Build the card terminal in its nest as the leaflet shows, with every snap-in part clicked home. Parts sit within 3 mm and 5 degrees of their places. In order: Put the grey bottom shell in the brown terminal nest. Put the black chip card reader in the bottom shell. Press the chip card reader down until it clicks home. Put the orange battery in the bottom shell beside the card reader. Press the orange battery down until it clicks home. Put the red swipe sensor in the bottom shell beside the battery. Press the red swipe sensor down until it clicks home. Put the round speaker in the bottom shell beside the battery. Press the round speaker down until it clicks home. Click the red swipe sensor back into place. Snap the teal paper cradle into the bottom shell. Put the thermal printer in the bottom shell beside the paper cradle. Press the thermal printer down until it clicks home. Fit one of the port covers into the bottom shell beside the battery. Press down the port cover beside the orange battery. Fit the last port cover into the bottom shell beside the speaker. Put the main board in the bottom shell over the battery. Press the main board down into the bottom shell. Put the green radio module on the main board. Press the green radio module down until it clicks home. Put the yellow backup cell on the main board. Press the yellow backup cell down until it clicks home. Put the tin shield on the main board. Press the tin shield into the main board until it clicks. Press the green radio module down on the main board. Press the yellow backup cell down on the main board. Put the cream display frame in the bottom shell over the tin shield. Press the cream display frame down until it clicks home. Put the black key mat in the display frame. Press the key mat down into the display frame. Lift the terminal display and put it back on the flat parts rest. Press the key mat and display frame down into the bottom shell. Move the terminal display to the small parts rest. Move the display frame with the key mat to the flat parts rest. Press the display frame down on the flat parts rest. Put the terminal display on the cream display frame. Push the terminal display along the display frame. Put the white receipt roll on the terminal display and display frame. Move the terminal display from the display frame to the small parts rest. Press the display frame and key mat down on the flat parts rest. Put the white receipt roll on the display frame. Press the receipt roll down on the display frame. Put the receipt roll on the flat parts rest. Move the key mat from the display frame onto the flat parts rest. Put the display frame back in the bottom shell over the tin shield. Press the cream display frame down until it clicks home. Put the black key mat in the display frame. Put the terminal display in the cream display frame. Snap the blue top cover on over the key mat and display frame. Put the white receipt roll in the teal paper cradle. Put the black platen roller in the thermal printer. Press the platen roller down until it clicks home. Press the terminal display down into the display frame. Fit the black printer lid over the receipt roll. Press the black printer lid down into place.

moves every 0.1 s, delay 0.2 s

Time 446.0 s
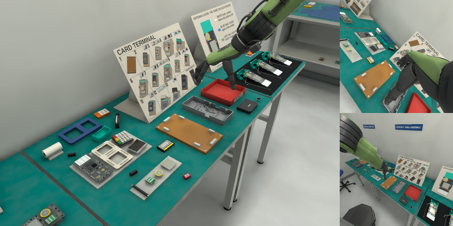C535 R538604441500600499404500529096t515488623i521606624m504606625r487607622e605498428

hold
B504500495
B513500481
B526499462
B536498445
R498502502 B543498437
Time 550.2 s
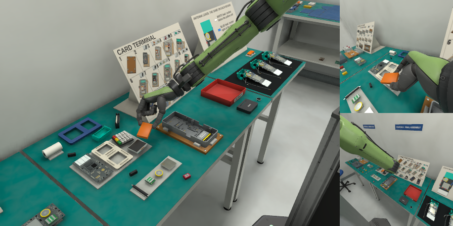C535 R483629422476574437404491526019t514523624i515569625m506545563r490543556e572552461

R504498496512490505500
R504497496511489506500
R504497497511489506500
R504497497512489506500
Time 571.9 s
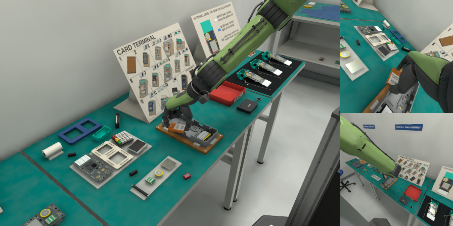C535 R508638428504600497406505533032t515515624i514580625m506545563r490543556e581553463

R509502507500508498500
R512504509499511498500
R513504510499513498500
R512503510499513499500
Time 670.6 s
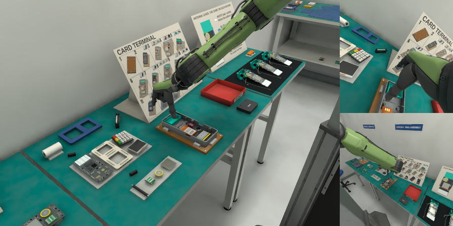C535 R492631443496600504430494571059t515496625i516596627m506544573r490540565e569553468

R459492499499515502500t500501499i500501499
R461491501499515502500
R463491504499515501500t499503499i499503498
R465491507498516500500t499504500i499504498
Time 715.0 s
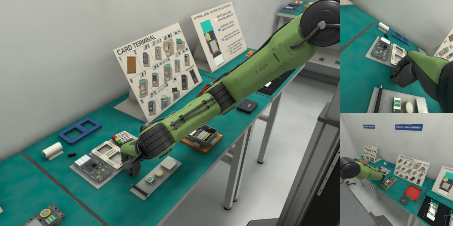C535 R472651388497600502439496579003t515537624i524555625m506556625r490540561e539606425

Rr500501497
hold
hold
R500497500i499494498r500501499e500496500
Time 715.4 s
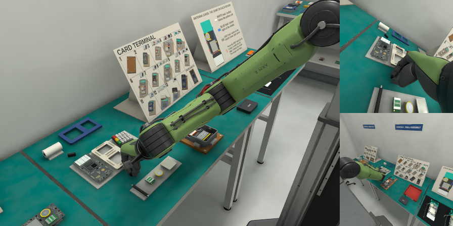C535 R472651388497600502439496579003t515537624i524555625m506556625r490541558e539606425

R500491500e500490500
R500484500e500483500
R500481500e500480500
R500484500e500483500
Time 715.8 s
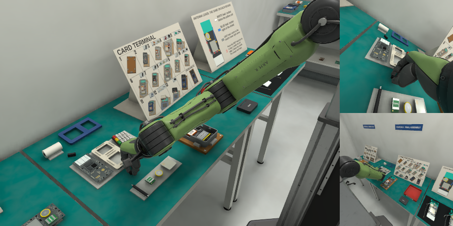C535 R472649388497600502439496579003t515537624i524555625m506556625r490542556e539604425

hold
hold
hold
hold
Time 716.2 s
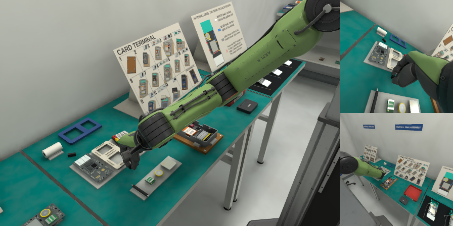C535 R472644389497600502439496579003t515537624i524554625m506556625r490542556e539598425

hold
R501498500
R500494500e500494500
R500488500e500487500
R500481500e500481500
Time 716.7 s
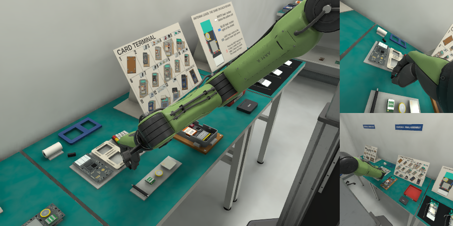C535 R472644389497600502439496579003t515537624i524554625m506556625r490542556e539598425

R501476500e500478501
R501471500e499476501
R500472500e499476501
R500474500e499476500
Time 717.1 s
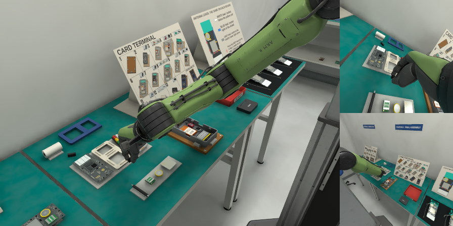C535 R472635388497600503439496579003t515537624i524554625m506556625r490542556e539591425

R500477501e500477500
R500476500e500477500
R500477500e500477500
R501476500e500477500
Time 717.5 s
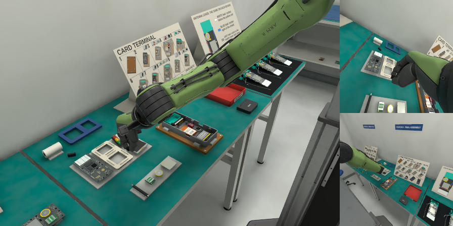C535 R472624389497600503439496579003t515537624i524554625m506556625r490542556e539581425

R501477501e500477500
R500476500e500477500
R500476500e500477500
R500476500e500477500
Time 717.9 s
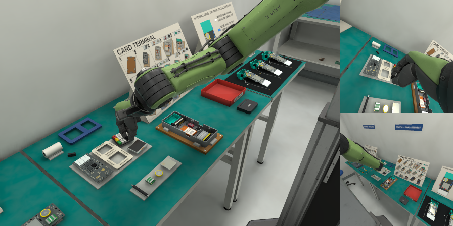C535 R472615389497600503439496579003t515537624i524554625m506556625r490542556e539571425

R500477500e500477500
R500480500e501478500
R500486500e502482500
R501493501
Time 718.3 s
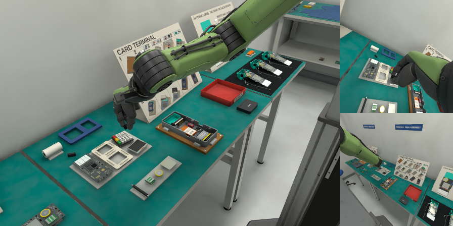C535 R472605388497600503439496579003t515537624i524554625m506556625r490542556e539561425

hold
hold
R499499499
hold
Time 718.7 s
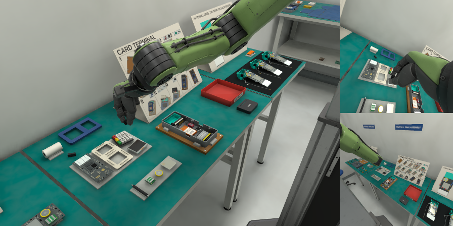C535 R472602389497600502439496579003t515537624i524554625m506556625r490542556e540556425

hold
R500503502500498500500
R499508504501494500500
R499515508501489500500
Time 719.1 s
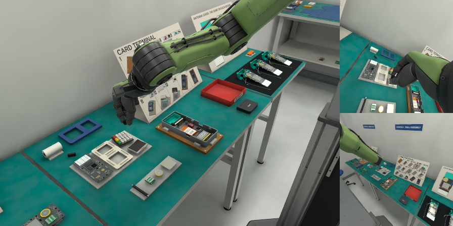C535 R472602389497600502438496579003t515537624i524554625m506556625r490542556e539556425

R498520510501486501500
R499522512502484500500
R500522512502483500500
R501521511502483500500
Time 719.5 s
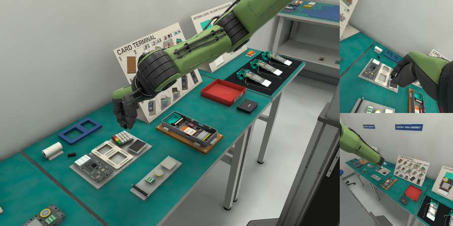C535 R471609392496600504427495568003t515537624i524554625m506556625r490542556e542556430

R502521510501483500500
R504520510501483500500
R505519511502483500500
R506517511502483500500
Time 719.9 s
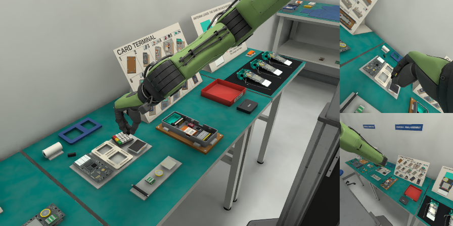C535 R472618397495600506412493547003t515537624i524554625m506556625r490542556e546555437

R507517510501483499500
R509517510501484499500
R510516511501484499500
R512515511501483499500
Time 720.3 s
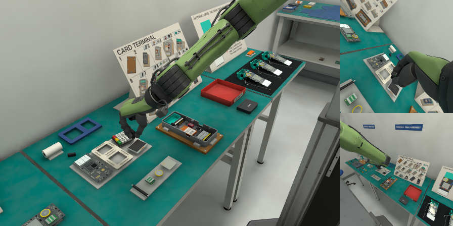C535 R475626401494600507403493524003t515537624i524554625m506556625r490542556e549553444

R513514510501483499500
R514513510501483499500
R516513511501483499500
R518512512501483499500
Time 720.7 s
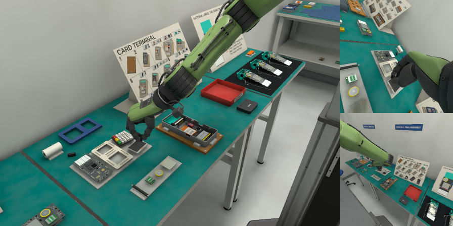C535 R480632406494600507400494501003t515537624i524554625m506556625r490542556e553550451

R519511513500483499500
R520510513500483499500
R521509512500483499500t502510497i498493497r500501499
R522508512500484499500
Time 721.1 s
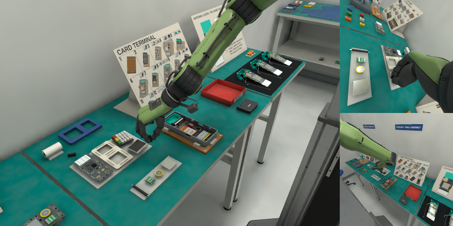C535 R488637412494600507403495476003t515537624i524554625m506556625r490542556e556546457

R523507512499484498500
R525505513499483498500
R526503513498483498500
R527501513498483498500
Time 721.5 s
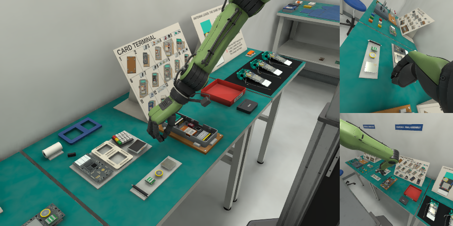C535 R497640417494600505412497453003t515537624i524554625m506556625r490543555e558541463

R528501513498483498500
R529499514498484498500
R530498513497484498500
R527497512497486498500
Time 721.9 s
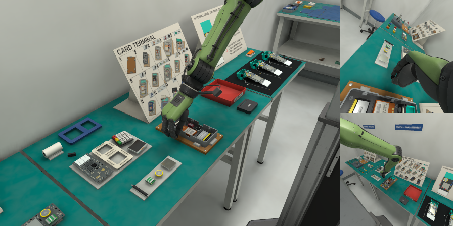C535 R509641423496600501426498433003t515537624i524554625m506556625r490543555e560535468

R521497510497489499500
R512497506498494499500
R505498502
hold
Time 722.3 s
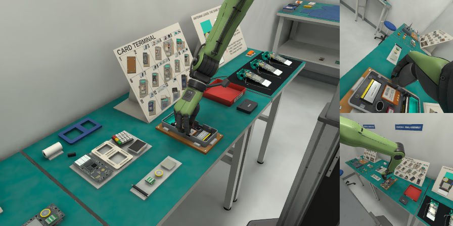C535 R518640429498600497439496421003t515537624i524554625m506556625r490543555e562531471

hold
hold
R500497500e500497500
R500493500e501493500
R501491500
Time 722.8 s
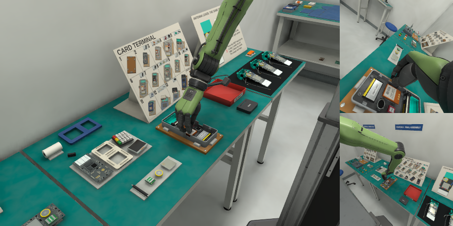C535 R519640429499600496440497420003t515537624i524554625m506556625r490543555e562530472

R501494500
hold
hold
hold
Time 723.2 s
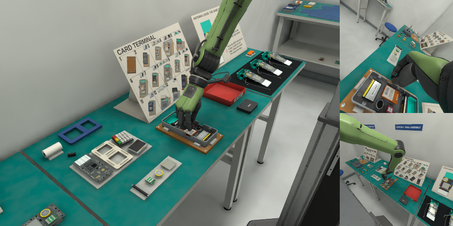C535 R519637429499600496439496421003t515537624i524554625m506556625r490543555e562527472

R500502500
R500503500501501501500
R500506501501503501500
R500507501501504501500
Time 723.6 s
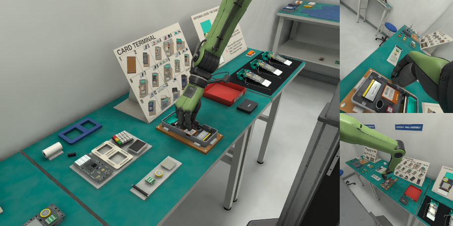C535 R519637429499600496439496421003t515537624i524554625m506556625r490543555e562527472

R500508500501505501500
R500508499501504500500
R501507500501504500500
R500505500
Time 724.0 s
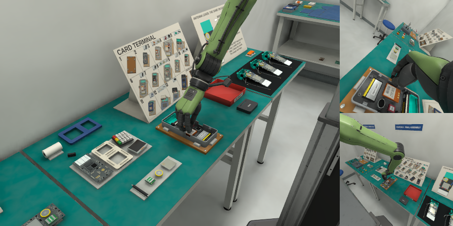C535 R519640429497600498435497424003t515537624i524554625m506556625r490543555e564530471

R500503500501501500500
hold
Ri499494498
R500500499500500500500
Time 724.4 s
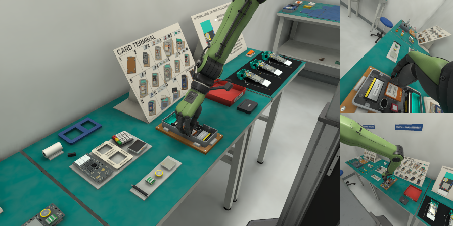C535 R519642429497600499433497426003t515537624i524554625m506556625r490543555e566533470

hold
hold
hold
R499500499
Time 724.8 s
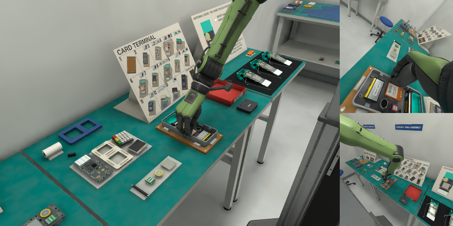C535 R519642429497600500432498426003t515537624i524554625m506556625r490543555e566533470

hold
R500500500
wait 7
R500501500
R500502500
R500503500e499503501
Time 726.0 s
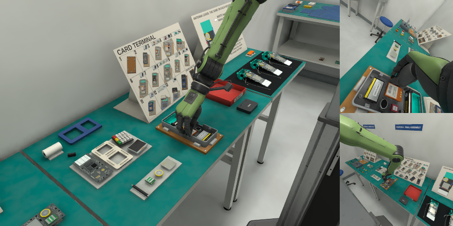C535 R519642429497600500432497426003t515537624i524554625m506556625r490543555e566533470

R500504500
R500504500e499504501
R500504499
R500504499e499504500
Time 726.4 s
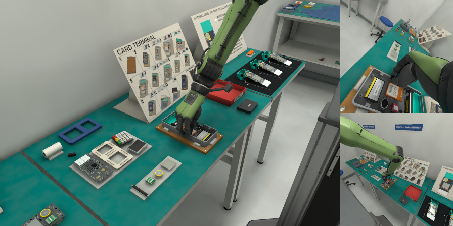C535 R519644429497600500432497426003t515537624i524554625m506556625r490543555e566534470

R500503500
R500502500
hold
hold
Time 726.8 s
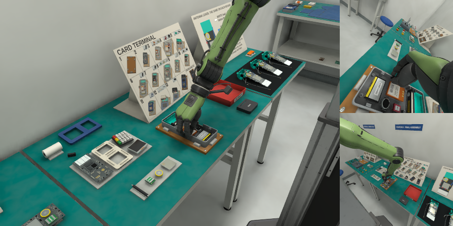C535 R519645429497600500432498426003t515537624i524554625m506556625r490543555e566536470

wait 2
R500502500
R500503500e499503500
R500503500
R500500500500500500500e501500499
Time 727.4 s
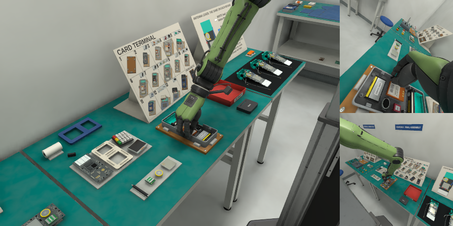C535 R519646429497600499432497426003t515537624i524554625m506556625r490543555e567536469

hold
hold
hold
hold
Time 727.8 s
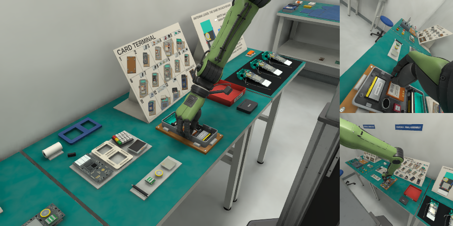C535 R519645429497600500432497426003t515537624i524554625m506556625r490543555e566536470

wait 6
R500500500
hold
hold
hold
hold
hold
Rt501508498i498495498m500497499
Rt500503499i499498499m500499499
Rt500499500i500501500m500501500
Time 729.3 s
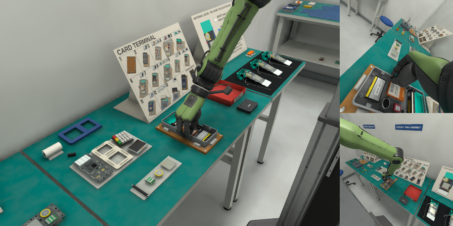C535 R519646429497600499432497426003t515537624i524554625m506556625r490543555e566536470

Rt500498500i501502500m500502500
Rt500497500i500503500m500503500
Ri500502500
Rm500501500
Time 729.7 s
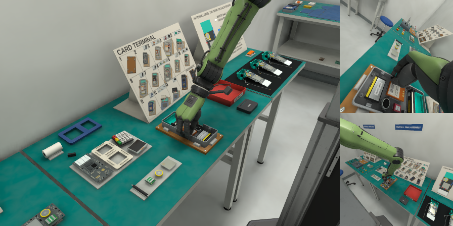C535 R519646429497600499432497426006t515536624i524556625m506557625r490543555e566536470

hold
hold
R500499500t501499500
R500494500e500494500
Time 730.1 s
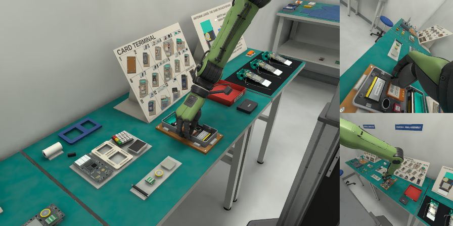C535 R519646429497600499432497426009t514534624i524558625m506559625r490543555e566536470

R500489500i500502500r500499502e501490499
R500489500r500499505e501489499
R501494500t500501500r500499505
Rm500501500r500499505
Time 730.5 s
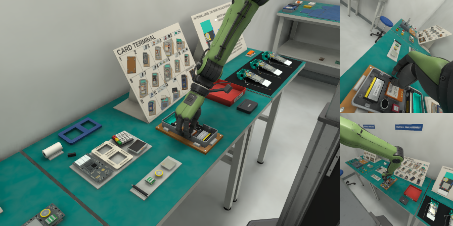C535 R519643429497600499432497426010t515533624i524558625m506559625r490543556e566534470

Rr500499505
Rr500499505
Rr500499503
R500500499
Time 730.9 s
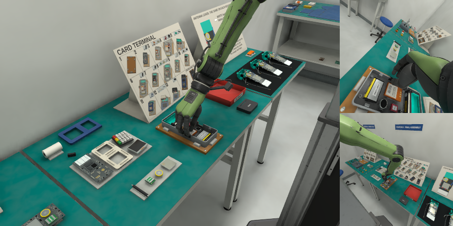C535 R519642429497600499432497426011t515534624i524560625m506560625r490541563e566533470

R497500497500500501500
R495501495500501502500
R493501494
R494500494
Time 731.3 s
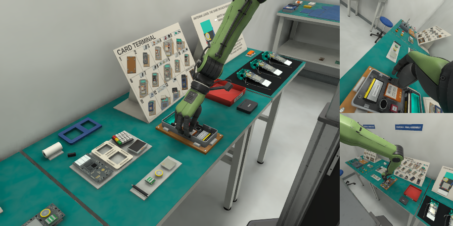C535 R518642429496600499432497426011t515534624i524560625m506560625r490540566e566533469

R497500497500500501500
R499500499
hold
hold
